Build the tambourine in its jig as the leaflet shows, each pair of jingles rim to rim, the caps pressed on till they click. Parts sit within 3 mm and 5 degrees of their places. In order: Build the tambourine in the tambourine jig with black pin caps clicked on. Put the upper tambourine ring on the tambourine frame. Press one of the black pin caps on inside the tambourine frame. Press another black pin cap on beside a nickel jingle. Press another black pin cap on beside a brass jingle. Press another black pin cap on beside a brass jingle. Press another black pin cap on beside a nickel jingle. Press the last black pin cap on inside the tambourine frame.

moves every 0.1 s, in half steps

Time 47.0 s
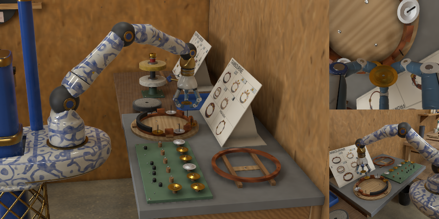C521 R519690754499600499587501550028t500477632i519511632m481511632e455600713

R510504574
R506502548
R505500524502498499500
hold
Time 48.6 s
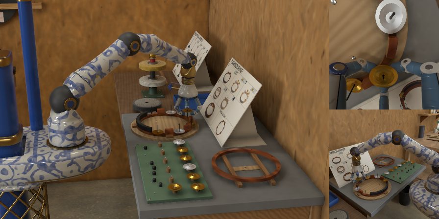C521 R521704765500600500586500552028t500477632i519511632m481511632e460612721

R498520499
R500520500t500500501i500501500
R500512500t500497501i503502501m497502501
R500506500t500492503i507504503m493504503
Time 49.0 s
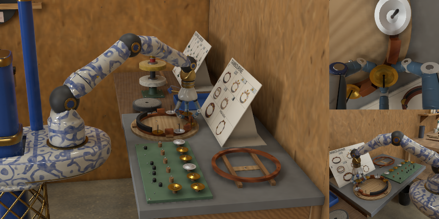C521 R521707765500600500586500552030t500477633i520511632m480511632e461613721

Rt500490502i510506503m490506503
R500502500t500492502
hold
hold
hold
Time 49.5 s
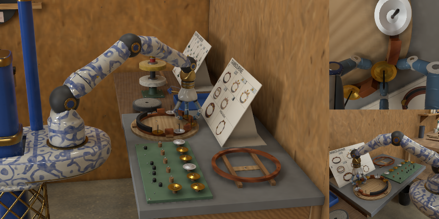C521 R521708765500600500586500552052t500466635i529517635m471517635e461613721

R500492500
R500480500
R500464500
R499454498
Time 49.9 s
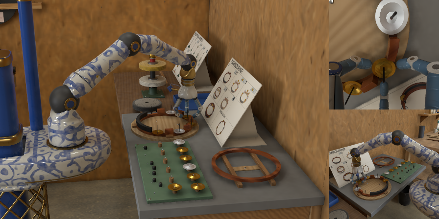C521 R521704765500600500586500552052t500466635i529517635m470517635e460611721

R499450490
R497454478500502500500
R494464452500504500500
R492476427498506501500
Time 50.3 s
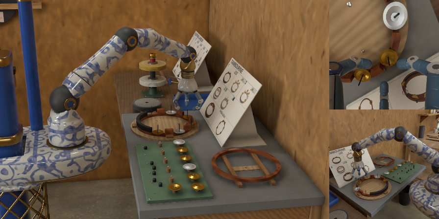C521 R520695760500600500586499551052t500466635i529517635m470517635e457605717

R490486407498508501500
R489492397500510500500
R488492393501510502500
R488492391499510502500
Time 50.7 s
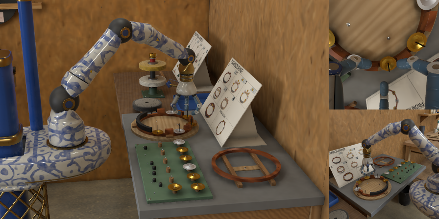C521 R518693743501600501589499546052t500466635i529517635m470517635e453594706

R488494391498508501500
R488494393498508501500
R489496395499510502500
R488496393499510502500
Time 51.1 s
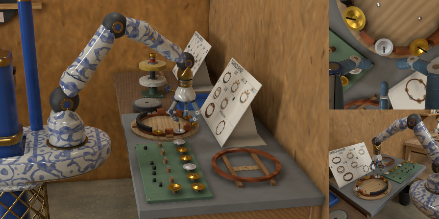C521 R516692717500600500592500539052t500466635i529517635m470517635e449588696

R488498393500508500500
R488498391500508500500
R488498391498510501500
R490498390498510501500
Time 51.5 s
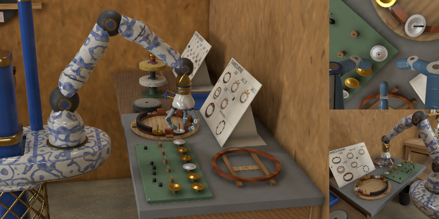C521 R514691698500600501594499534052t500466635i529517635m470517635e445584687

R488500393498510501500
R489500395498508501500
R488500393498508501500
R488502393500510500500
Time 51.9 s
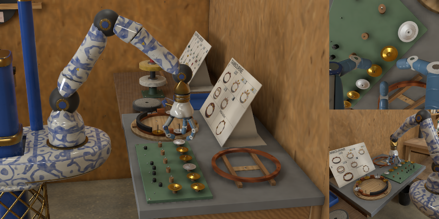C521 R511691672500600500596500527052t500466635i529517635m470517635e444583679

R488504393500510500500
R488504393498510501500
R488504393498508501500
R487504395498508501500
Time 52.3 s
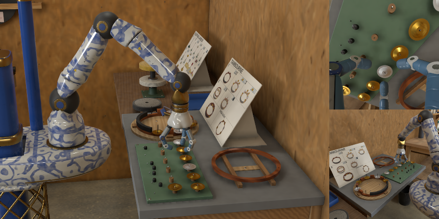C521 R509692649500600500598500520052t500466635i529517635m470517635e445584671

R489504395498510501500
R489506395500510500500
R488506393500510500500
R486508391498508501500
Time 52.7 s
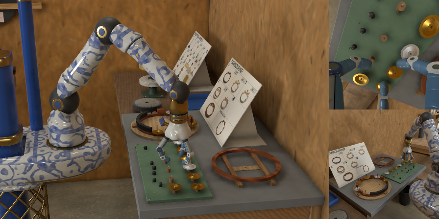C521 R506693627500600501599500513052t500466635i529517635m470517635e448587662

R487506397498508501500
R490506405499508498500
R492504427499506498500
R494504452498504501500
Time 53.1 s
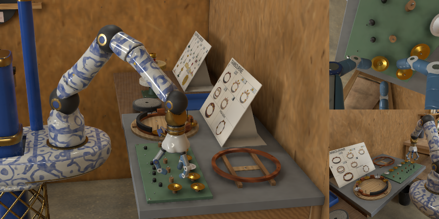C521 R504695609500600501600500508052t500466635i529517635m470517635e450592653

R497502478
hold
hold
hold
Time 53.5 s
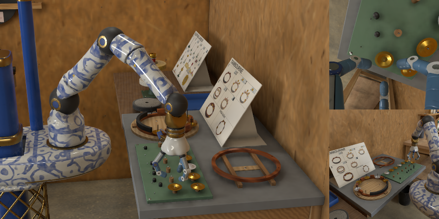C521 R504695605500600500600500507052t500466635i529517635m470517635e451593651

R500512500
R500528500
R500542500
R501546502
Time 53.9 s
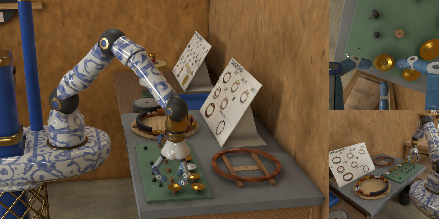C521 R504700605500600500600500507052t500466635i529517635m470517635e452595650

R501542502
R500536500
R500524500
R500516500t500502498i498499497m502499497
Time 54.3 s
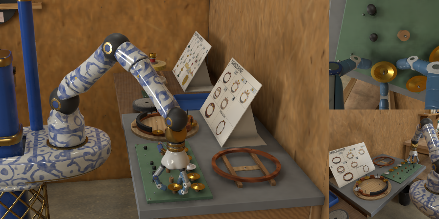C521 R504708605500600500600500507052t500466635i529517635m470517635e455598649

R500512500t500509497i493496497m507496497
R500508500t500501499i499499500m501500500
Rt500501498i497498499m503498499
Rt500500499i496498499m504498499
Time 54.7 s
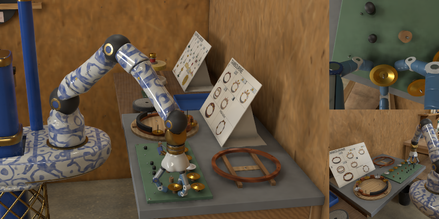C521 R504710605500600500600500507044t500470633i526515634m474515634e455598648

Rt500507500i495497499m505497499
R500498500t500502501i496497500m505497500
R500494500t500504500m503498500
R500490500t500501499i498499499m502499499
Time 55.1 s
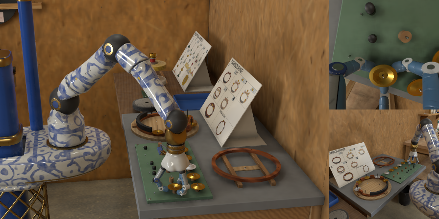C521 R504709605500600500600500507033t500474633i521512633m480512633e455598648

R500478500t500503498i496498498m503498498
R500466500t500499500i499500500m500499500
R499454502t500501500i498499499m503498499
R499448509t500501501i501501501m499501501
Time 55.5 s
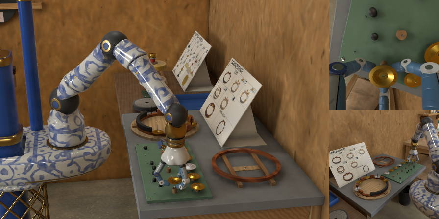C521 R504702605500600500600500507029t500475632i519511632m481510632e453595650

R495456531t500502500i499499500m502500500
R492466557t500502499i498499499m502499499
R490478583500502500500m501499499
R486486598t500501500i499500500
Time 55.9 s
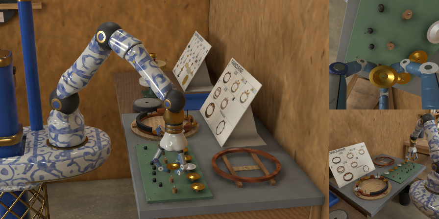C521 R503695613500600499600500507026t500478632i518510631m483510631e448588657

R485488607i501501501m499501501
R485488609t500500501
R485490609m499501501
R488492610i501500500
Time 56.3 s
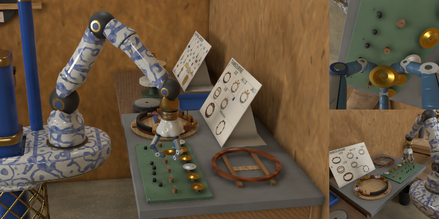C521 R499693636500600499600500506026t500478632i518511632m482511632e441582668

R486492611502502501500m499500500
R485492609
R485492607
R487494608
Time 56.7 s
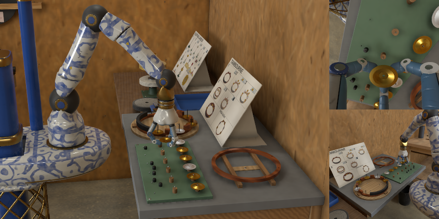C521 R496691661500600499600500505027t500478633i519511632m481511632e434578676

R487494608
R485494607502502499500
R485494607
R485496609
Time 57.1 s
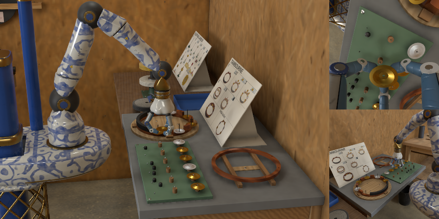C521 R493690684501600499600500504028t500478633i519511632m481511632e429576682

R487498608
R485498609
R485498607
R485498609502502501500
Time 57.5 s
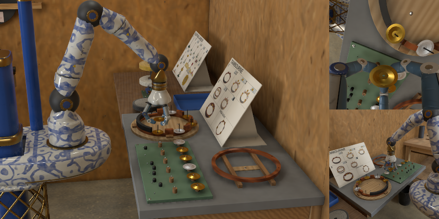C521 R489690707500600499600500504028t500478633i519511632m481511632e429576688

R485498607
R485498609
R485500609
R485500609
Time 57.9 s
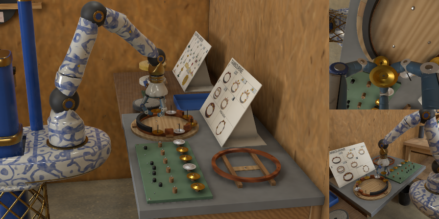C521 R486690730500600499600500503028t500478633i519511632m481511632e431578696

R485502609502502499500
R485504607e508520554
R485504609
R485502607
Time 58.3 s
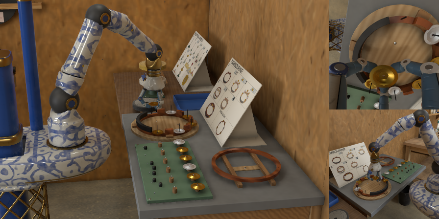C521 R483690753500600499600500502028t500478633i519511632m481511632e433583707

R486502605
R487504594
R491502572
R493502546502502499500
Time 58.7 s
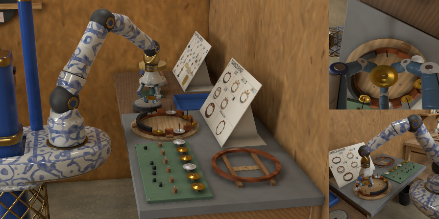C521 R480691771500600499600500502028t500478633i519511632m481511632e435589718

R496500522
hold
R500498500
hold
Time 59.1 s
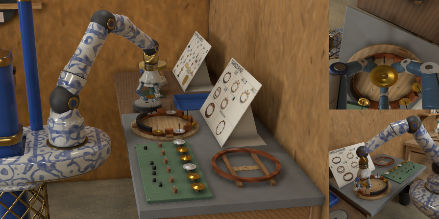C521 R480691776500600500600500502028t500478633i519511632m481511632e435590719

R500502500
R500516500
R502530499
R502536499
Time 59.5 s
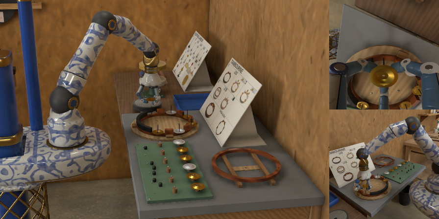C521 R480695776500600500600500502028t500478633i519511632m481511632e436591720

R500536500
R500528500
R499522498
R500518500
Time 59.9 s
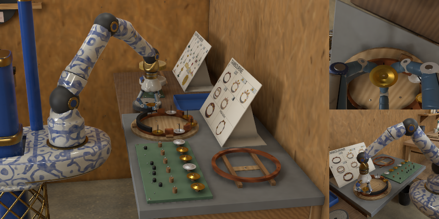C521 R480701776500600500600500502028t500478633i519511632m481511632e438593722

R500518500
R500520500
R499520498
R499520498
